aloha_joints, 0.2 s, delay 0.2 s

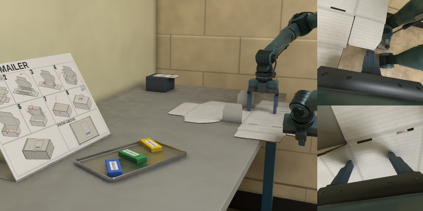R joints 70 32 -103 93 -109 68 -17, 432 -135 15, 0 0 -100, -99 12 0, 90. L joints 16 58 -58 107 -92 48 107, 288 161 -10, -8 -65 -76, -99 12 0, 0. Torso joints 404. Base. Camera 374 1491 416, 28 -93 -24, -96 -29 0
[0.278, 1.021, -1.014, 1.873, -1.598, 0.831, 1.859, 0.00, 1.215, 0.566, -1.793, 1.615, -1.910, 1.187, -0.305, 0.81, 0.404, 0.000, 0.000, 0.000]

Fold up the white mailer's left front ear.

[0.339, 1.016, -1.009, 1.993, -1.676, 0.885, 2.044, 0.00, 1.197, 0.558, -1.801, 1.590, -1.921, 1.165, -0.312, 0.82, 0.403, 0.000, 0.000, 0.000]
